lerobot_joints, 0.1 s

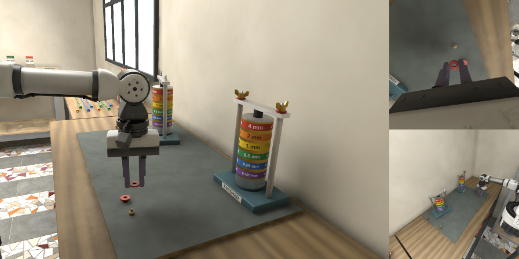R joints 81 96 -94 91 -84 86 -82, 694 -325 945, 1 0 -100, -100 -2 -1, 22. Torso joints 674. Base. Camera 698 -916 1264, 21 93 -30, 98 -20 5
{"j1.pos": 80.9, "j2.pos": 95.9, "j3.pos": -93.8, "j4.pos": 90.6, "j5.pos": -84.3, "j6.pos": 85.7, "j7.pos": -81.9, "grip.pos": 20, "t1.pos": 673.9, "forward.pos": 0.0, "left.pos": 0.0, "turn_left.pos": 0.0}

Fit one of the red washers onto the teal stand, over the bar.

{"j1.pos": 77.9, "j2.pos": 98.4, "j3.pos": -91.5, "j4.pos": 93.9, "j5.pos": -81.7, "j6.pos": 87.7, "j7.pos": -75.5, "grip.pos": 0, "t1.pos": 673.9, "forward.pos": 0.0, "left.pos": 0.0, "turn_left.pos": 0.0}
